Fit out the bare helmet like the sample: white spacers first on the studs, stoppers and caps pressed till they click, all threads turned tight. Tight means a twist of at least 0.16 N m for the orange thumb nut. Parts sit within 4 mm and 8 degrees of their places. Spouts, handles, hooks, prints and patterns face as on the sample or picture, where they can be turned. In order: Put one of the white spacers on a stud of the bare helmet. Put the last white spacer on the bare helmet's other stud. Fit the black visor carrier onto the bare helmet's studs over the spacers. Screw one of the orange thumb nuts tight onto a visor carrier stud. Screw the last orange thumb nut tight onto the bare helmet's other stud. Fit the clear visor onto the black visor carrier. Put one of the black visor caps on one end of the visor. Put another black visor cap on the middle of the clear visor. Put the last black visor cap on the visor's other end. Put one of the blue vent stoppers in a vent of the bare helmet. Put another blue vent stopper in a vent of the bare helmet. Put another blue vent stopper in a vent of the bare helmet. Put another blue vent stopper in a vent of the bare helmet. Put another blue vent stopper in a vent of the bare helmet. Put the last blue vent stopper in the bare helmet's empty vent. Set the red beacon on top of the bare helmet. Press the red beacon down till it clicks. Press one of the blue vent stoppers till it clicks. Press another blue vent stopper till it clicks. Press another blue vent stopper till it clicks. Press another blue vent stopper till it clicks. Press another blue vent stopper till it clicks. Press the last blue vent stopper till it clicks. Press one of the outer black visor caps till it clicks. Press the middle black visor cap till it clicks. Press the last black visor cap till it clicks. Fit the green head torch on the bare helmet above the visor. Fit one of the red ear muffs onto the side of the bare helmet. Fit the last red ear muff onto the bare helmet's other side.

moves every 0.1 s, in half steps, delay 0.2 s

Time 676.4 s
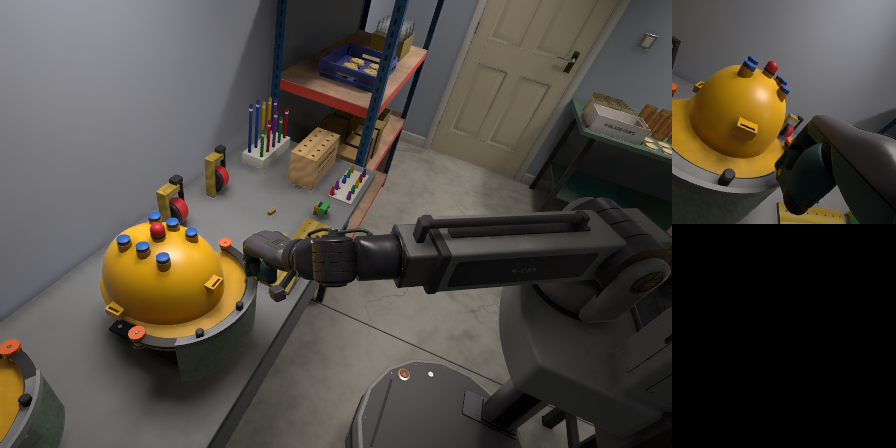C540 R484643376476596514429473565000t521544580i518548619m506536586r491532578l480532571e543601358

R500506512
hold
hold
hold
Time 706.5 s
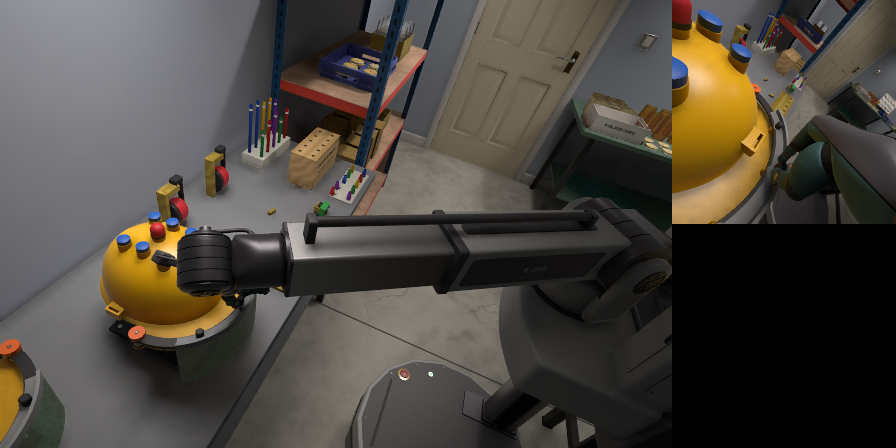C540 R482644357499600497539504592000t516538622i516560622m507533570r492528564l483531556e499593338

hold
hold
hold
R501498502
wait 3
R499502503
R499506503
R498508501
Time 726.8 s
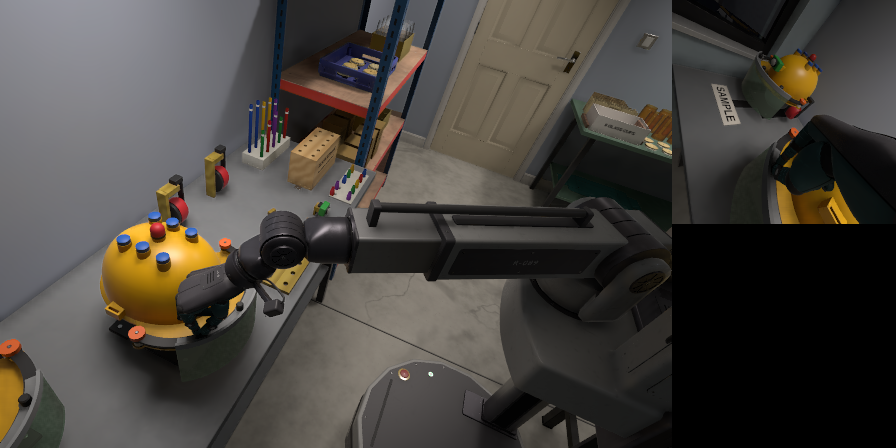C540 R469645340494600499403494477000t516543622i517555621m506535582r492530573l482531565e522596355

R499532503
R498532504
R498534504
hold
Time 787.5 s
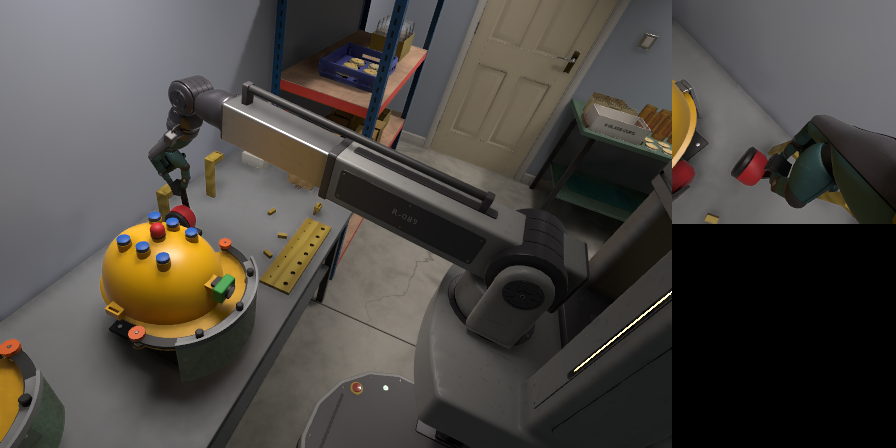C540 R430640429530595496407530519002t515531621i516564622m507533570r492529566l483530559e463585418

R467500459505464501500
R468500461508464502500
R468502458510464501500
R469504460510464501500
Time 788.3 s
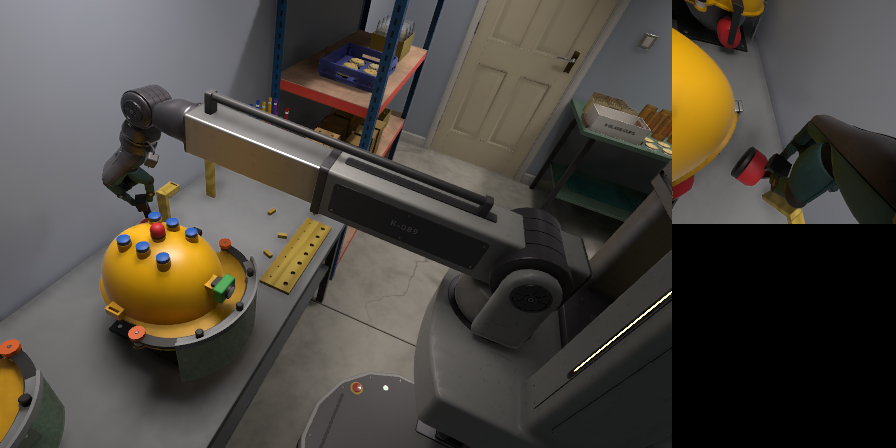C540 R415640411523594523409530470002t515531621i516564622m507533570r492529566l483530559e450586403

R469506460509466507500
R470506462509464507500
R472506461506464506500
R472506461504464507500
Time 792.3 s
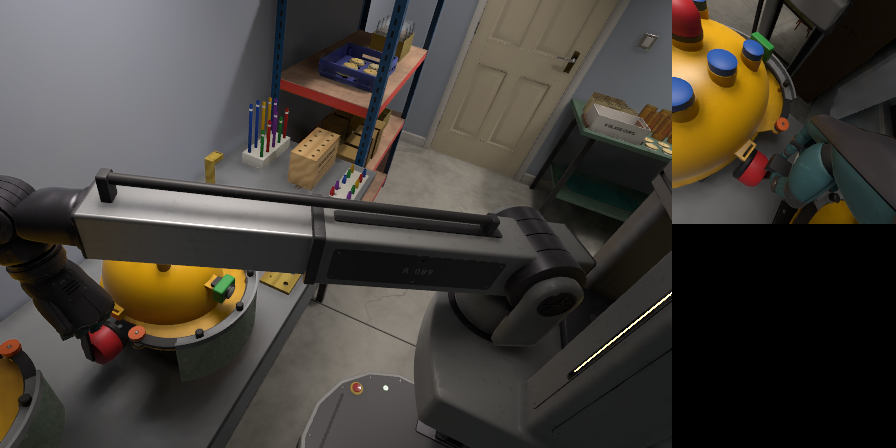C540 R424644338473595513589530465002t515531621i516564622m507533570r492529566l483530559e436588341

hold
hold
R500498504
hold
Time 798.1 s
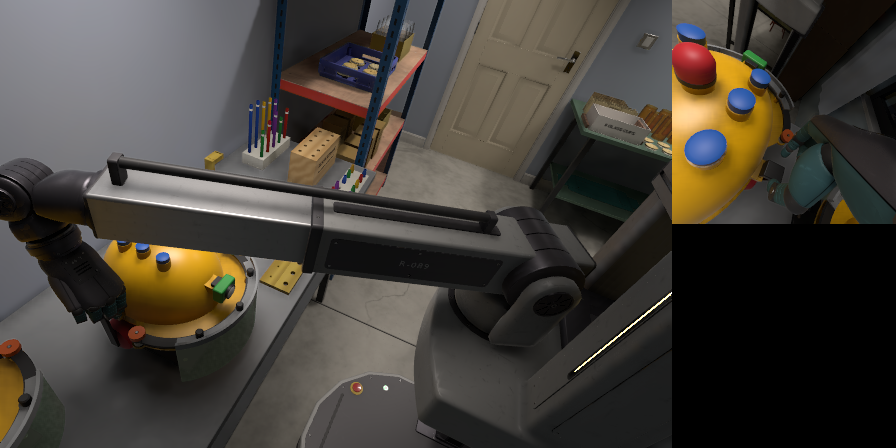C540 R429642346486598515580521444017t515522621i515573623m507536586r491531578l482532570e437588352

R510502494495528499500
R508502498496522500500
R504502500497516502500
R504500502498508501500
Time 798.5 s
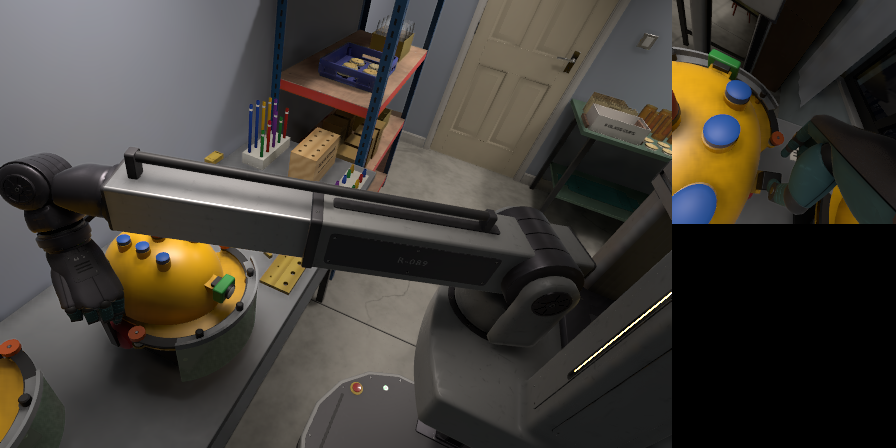C540 R431642344490599514565517426017t515522621i515573623m507536586r491531578l482532570e440588356

hold
R501500502
hold
hold
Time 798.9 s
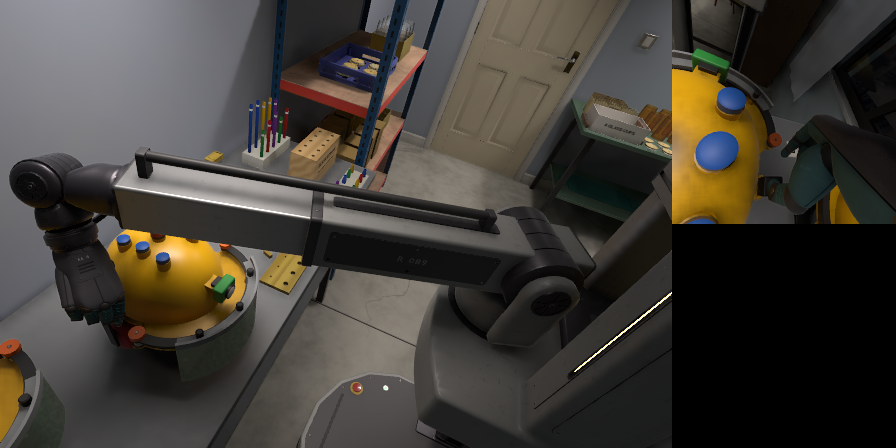C540 R432642344490599513561516423017t515522621i515573623m507536586r491531578l482532570e442589357

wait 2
R499502503
R501506502
R501508502
R501510502
R499512503
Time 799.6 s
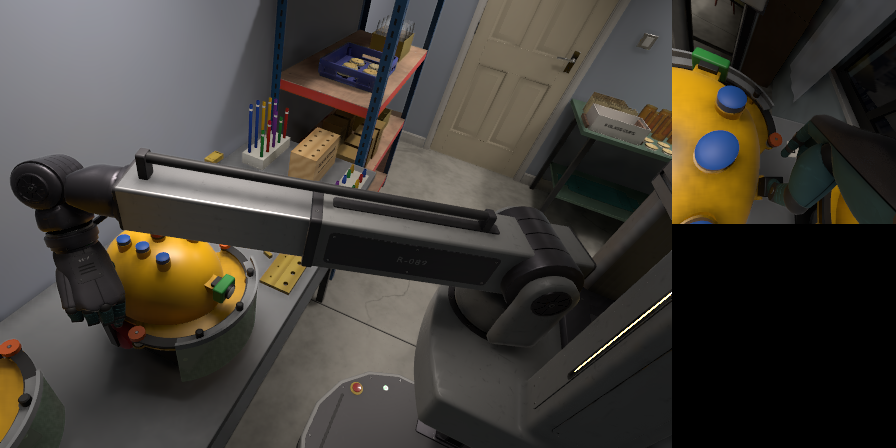C540 R432643344490599513561516423017t515522621i515573623m507536586r491531578l482532570e442589357

R499516503t500501501
R498518501t500502501
R498522501t500504501
R499524503496502498500t501507500
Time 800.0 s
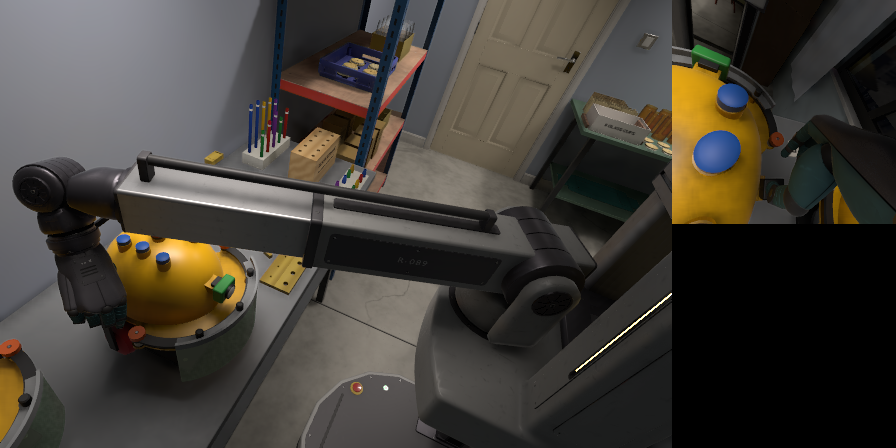C540 R432644344489598514561518423022t514518622i515573623m507536586r491531578l482532570e442590356

R498526504t501509500
R498530504t502512499
R497532502t502513499
R497536502t503516499
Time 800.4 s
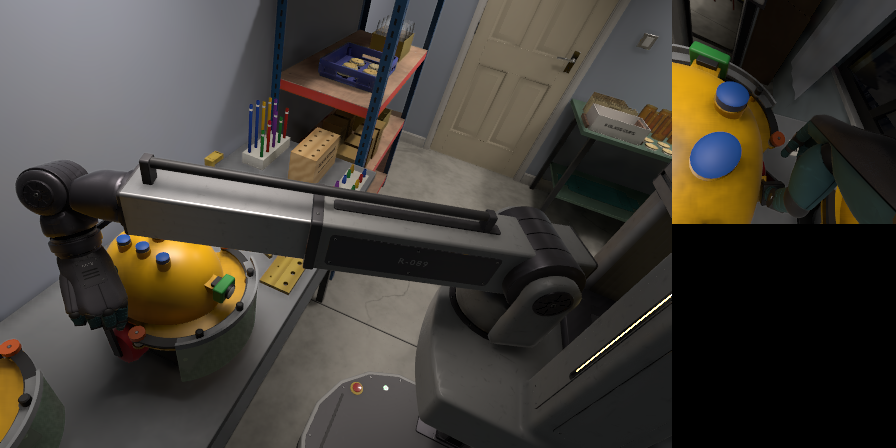C540 R432645344488598515560519422025t514514622i515573623m507536586r491531578l482532570e443591356

R498540501t503517499
R497502502499500498500t503519499
R497502502500500500500t504521498
Rt504517497
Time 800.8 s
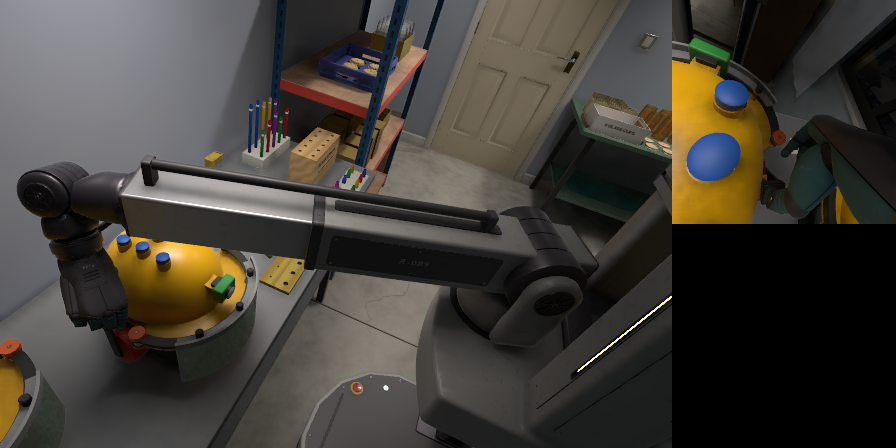C540 R432645344487598517560521423025t513514622i515573623m507536586r491531578l482532570e443590355

Rt503514497
hold
hold
R500496500t504514497
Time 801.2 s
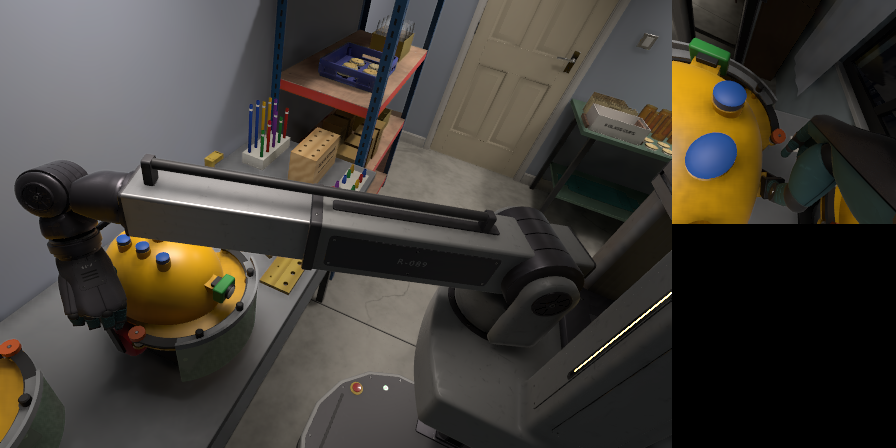C540 R432644344486597518560523423018t514521623i515573623m507536586r491531578l482532570e444590355

R502486499
R501480502
R499478503t499494501
R499486503t498489502
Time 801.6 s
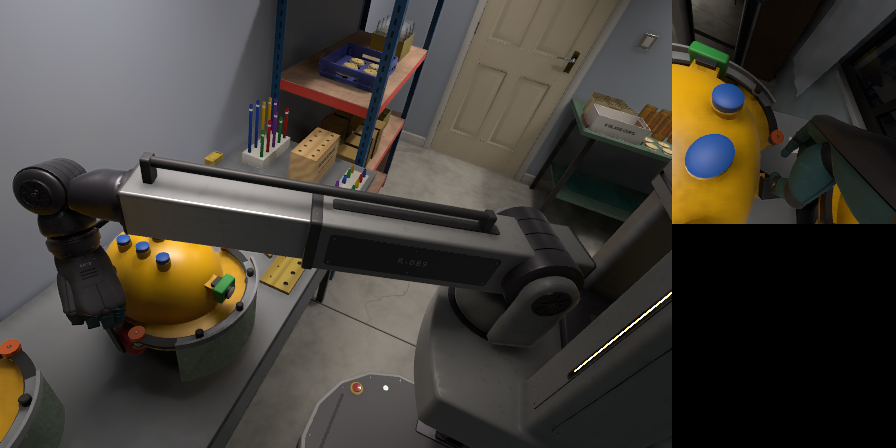C540 R432643344487598517560521423005t517534620i515573623m507536586r491531578l482532570e444588355

Rt498489502
hold
Rt499497500
hold
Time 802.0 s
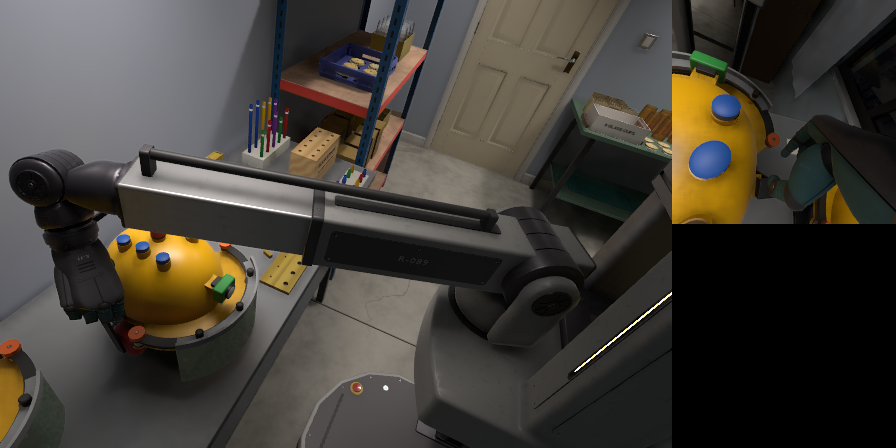C540 R432640344487598516560521423015t516524622i515573623m507536586r491531578l482532570e443586355

hold
hold
R501500502
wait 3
R499502503499500498500
R499506503
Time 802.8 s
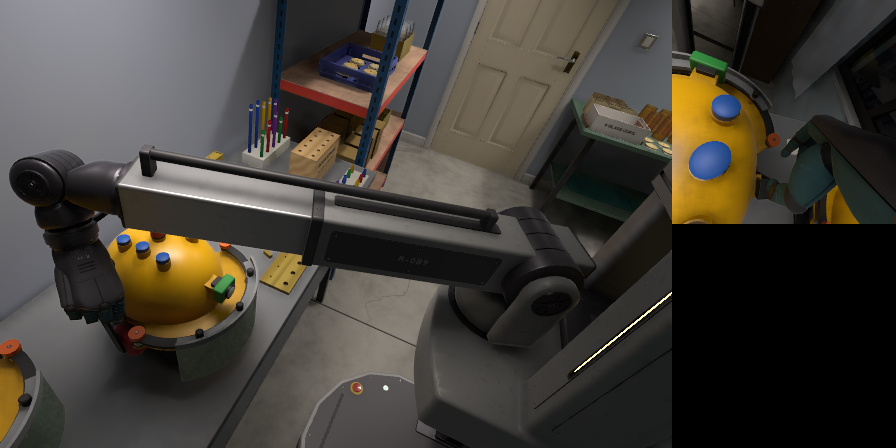C540 R432640344487598516560521423017t515522622i515573623m507536586r491531578l482532570e444586355

R499510503496500498500
R502510503
R502510503496500498500
R501510502
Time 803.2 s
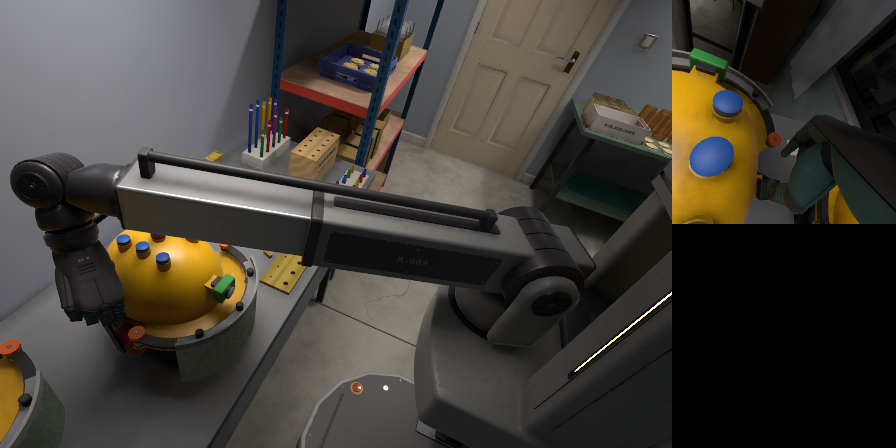C540 R432642344489598514560518422017t515522622i515573623m507536586r491531578l482532570e443588356

R499510503498498497500
R499510503498498497500
R499510503497500499500
R499514503
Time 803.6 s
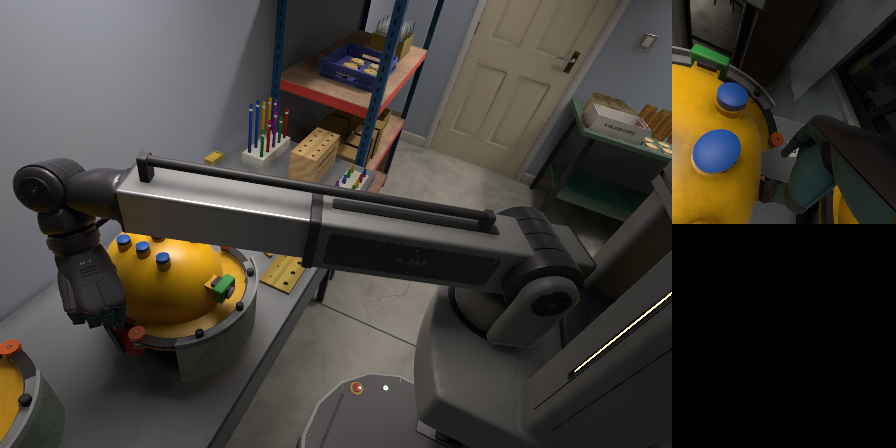C540 R432644344491599513561516423017t515522622i515573623m507536586r491531578l482532570e442590357

R499518503
R499522503t500501501
R498526504
R497528502
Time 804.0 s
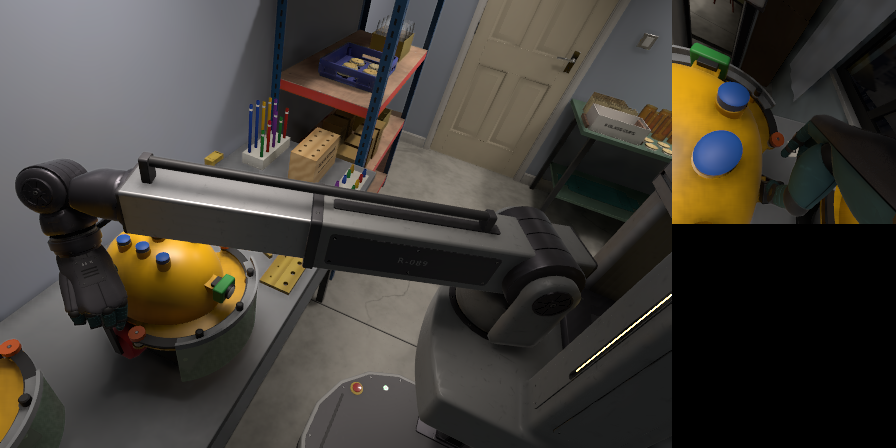C540 R433644344489599513561517422019t516520621i515573623m507536586r491531578l482532570e442591357

R497532502t499502502
R495532503t499501502
R496532505t498498503
R496536505t497497503
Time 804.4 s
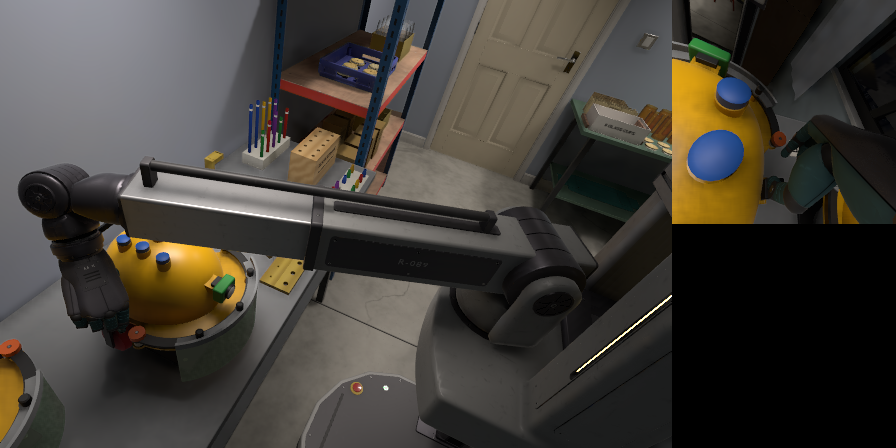C540 R433646344489598514561518422014t516526620i515573623m507536586r491531578l482532570e442592356

R497502502499500498500t498496503
R494502501498500497500t498495503
R497504502
hold
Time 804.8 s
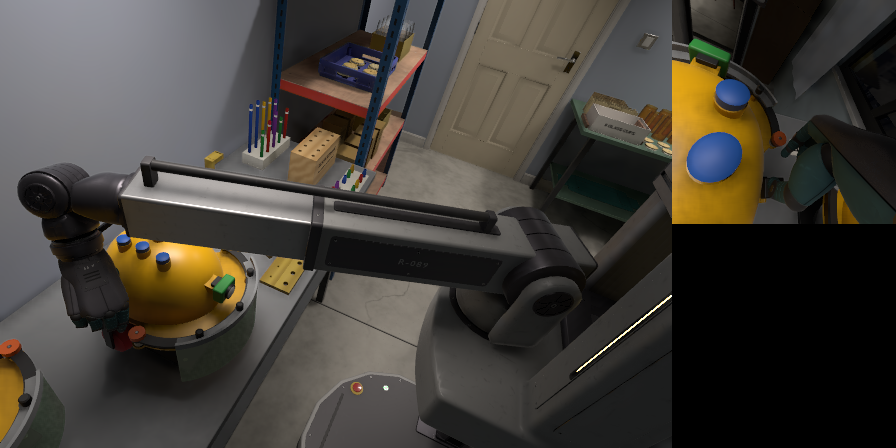C540 R432645344489598515561518422016t515524622i515573623m507536586r491531578l482532570e442591356

hold
Rt499497500
R498504504496500498500t499497500
R498496504
R498484504t499497500
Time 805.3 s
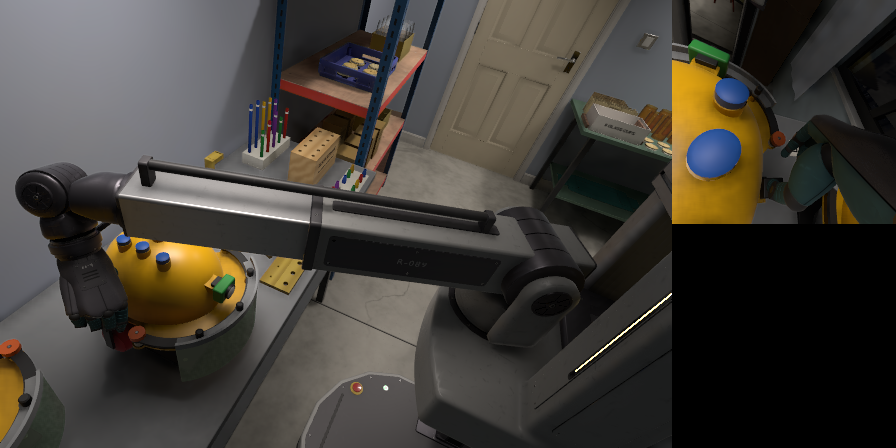C540 R433645343490599514561517422017t515523622i515573623m507536586r491531578l482532570e442592357

R500476504t500499500
R500476504t501501499
R499484503
hold
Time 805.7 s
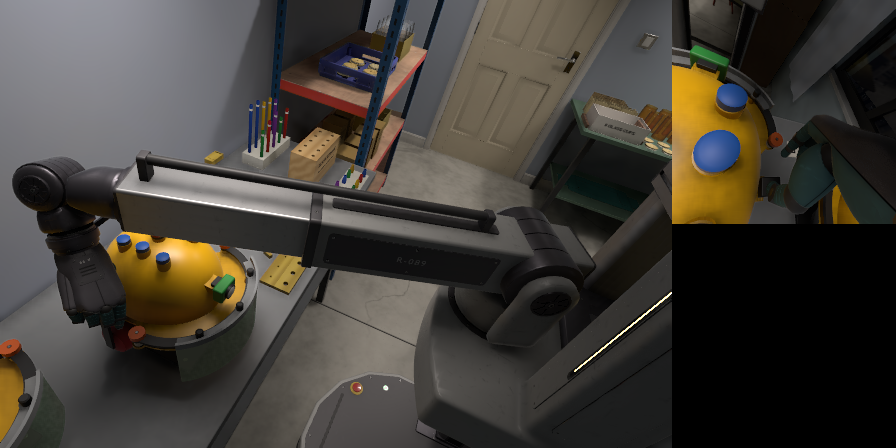C540 R432642344491599512561516422019t514520622i515573623m507536586r491531578l482532570e442588357

Rt500501500
hold
hold
R501504502
R501508502
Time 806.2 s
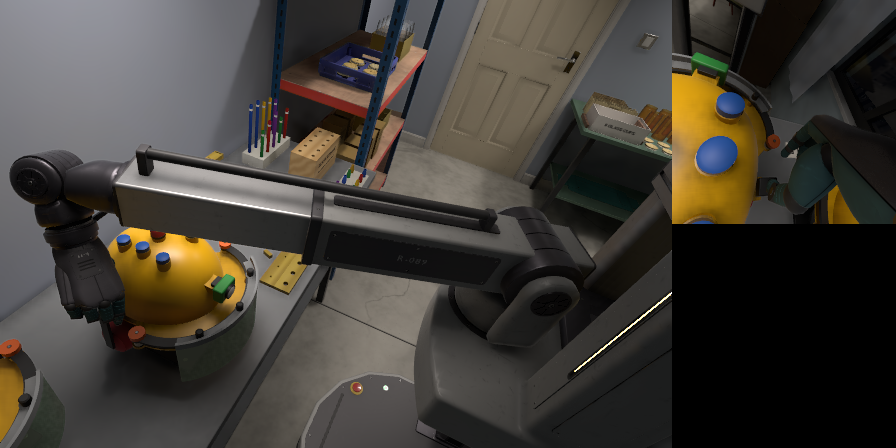C540 R432641344491599512561516422017t515522622i515573623m507536586r491531578l482532570e442588357

R500510500
R500510500498498501500
R501508502
R501508502
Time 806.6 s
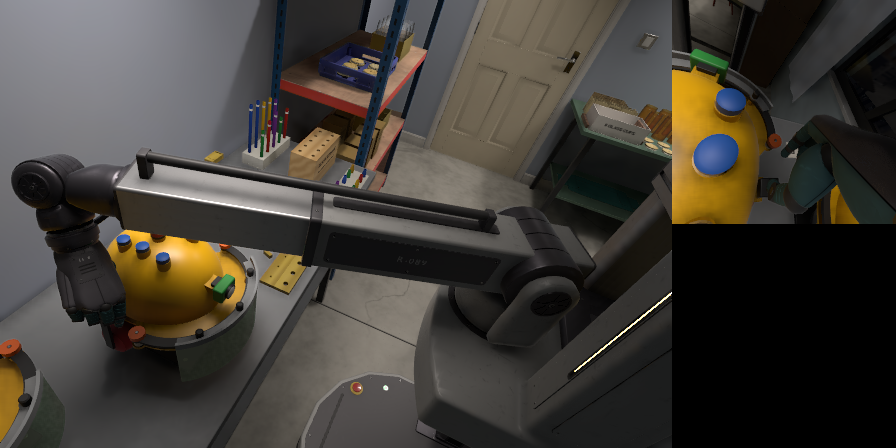C540 R432643343490599512561515422017t515522622i515573623m507536586r491531578l482532570e442589357

R500508500
R498508501
R499510503
R502512503
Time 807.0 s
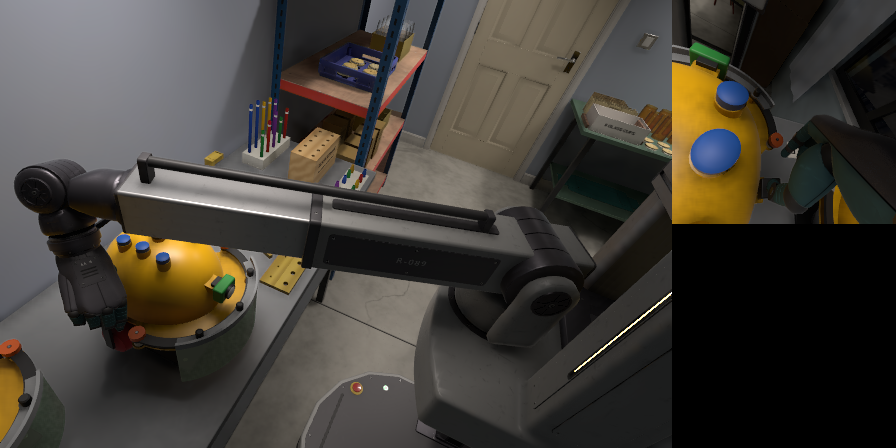C540 R432645343490599512561515423017t515522622i515573623m507536586r491531578l482532570e442591357

R501512502
R499514503
R499518503499500498500
R498522504t501501501
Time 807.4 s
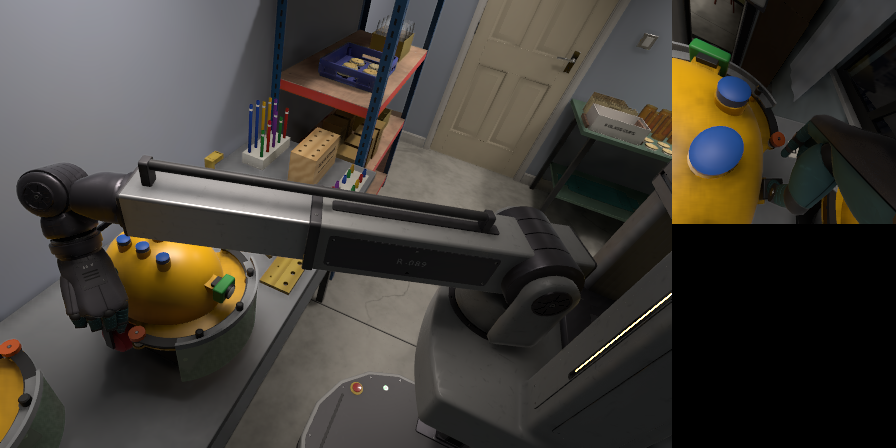C540 R433646343490599512561516423018t514521621i515573623m507536586r491531578l482532570e442592357

R498526504
R498530504t502502501
R498534504t502503502
R498536504t503505502
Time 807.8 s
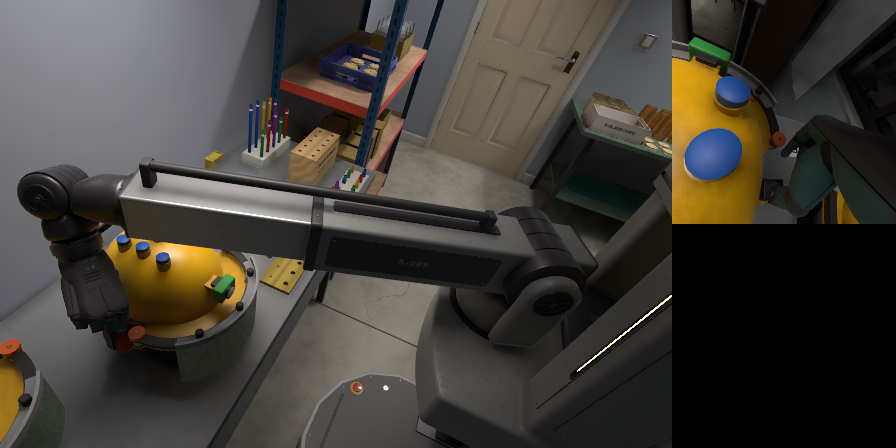C540 R433646343489598513561518423021t513519621i515573623m507536586r491531578l482532570e443592356

R497502502499500498500t503506502
R496502505495500496500
hold
R500506504496500498500
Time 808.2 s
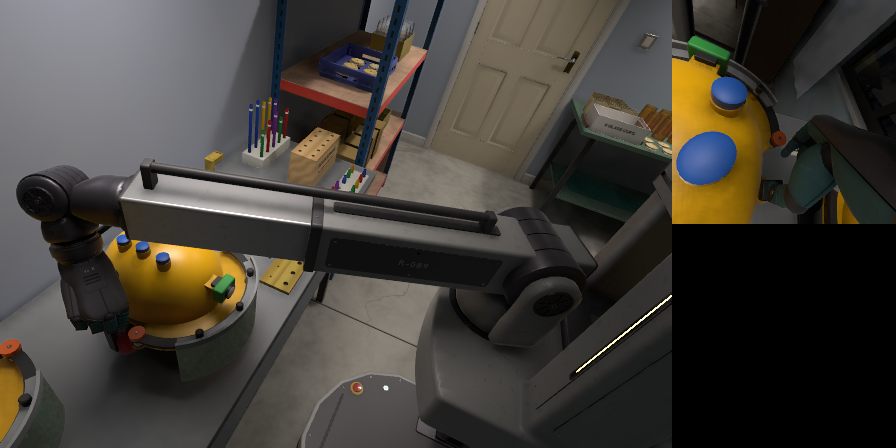C540 R432646343488598514561519423017t515522623i515573623m507536586r491531578l482532570e443592356

hold
hold
R499496503495500496500
R499484503t502502499
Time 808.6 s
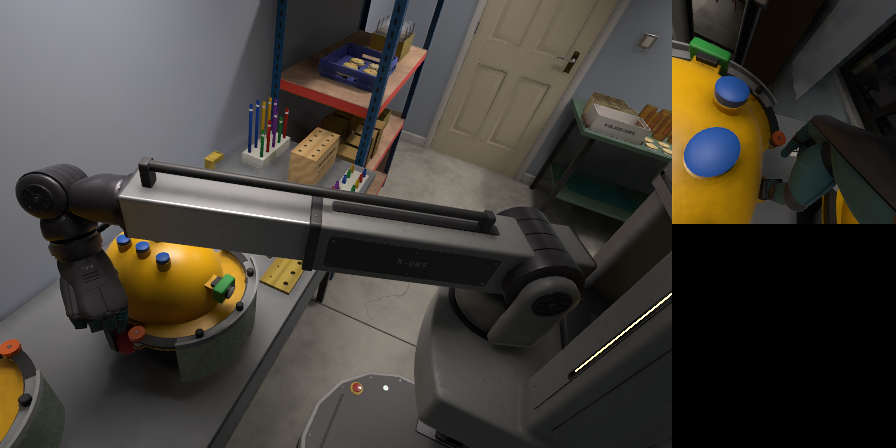C540 R432646343489598514561518423017t515522623i515573623m507536586r491531578l482532570e443592356

R499476503t500500499
R500476504t499498499
R499486503t499498500
hold
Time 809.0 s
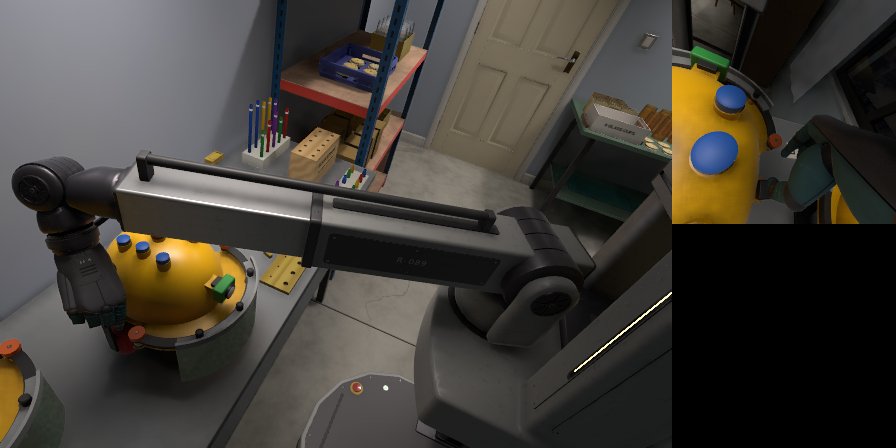C540 R433642343490599512562515423016t516523622i515573623m507536586r491531578l482532570e442588357

hold
R501500502
R501498502t499497500i500503500
R501492502500502500500t499494500i500506500
R502486499500504500500t500491500i500509500
R506486494500508500500t500489500i500511500
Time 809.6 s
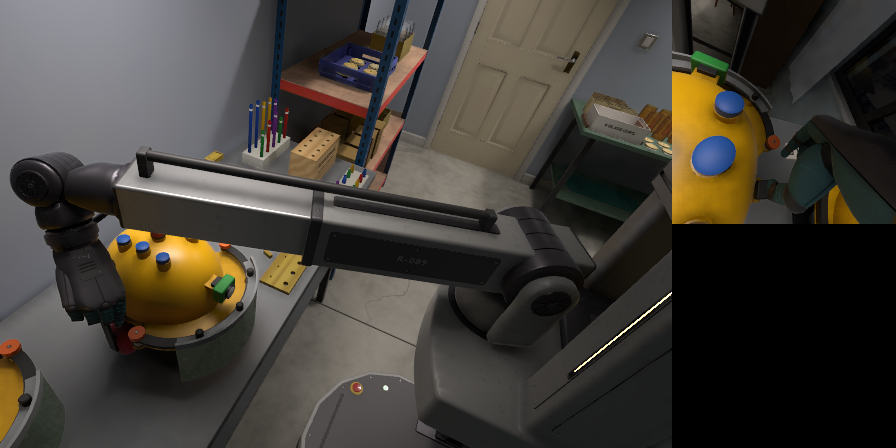C540 R433641343490599512562515423019t515521622i515574623m507536587r491531578l482532570e442587357

R511492487497516499500t500491500
R517494478497524502500
R521494473496530505500
R524494470494532506500
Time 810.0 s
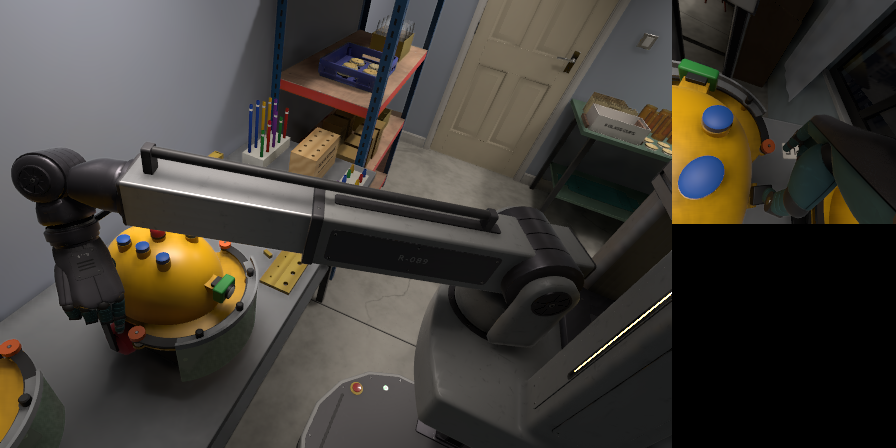C540 R434638341491599512554515417037t515509622i515586623m507536587r491531578l482532570e446586356

R525494469493534509500
R525494469494534510500
R525494469494532510500
R524496467494532510500
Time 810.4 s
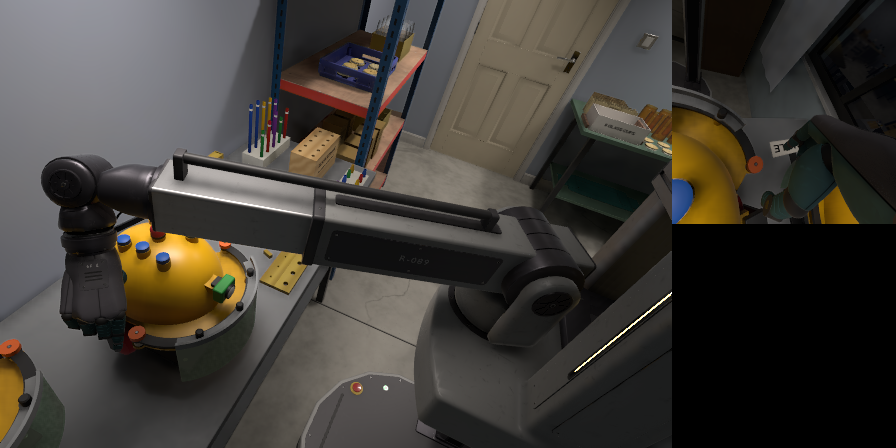C540 R440637333489599511531514406038t515508622i515587623m507536587r491531578l482532570e460585353

R525496469497534511500
R525496469496534509500
R524496467498532508500
R524498467499534505500
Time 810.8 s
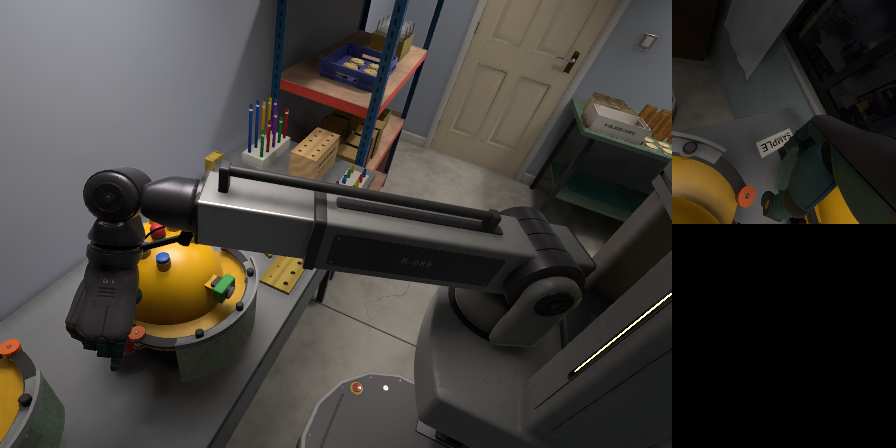C540 R445636326484598512505513401038t515508622i515587623m507536587r491531578l482532570e474584348

R524498467498534504500
R523496468498534501500
R523496465496534498500
R521496464494534494500
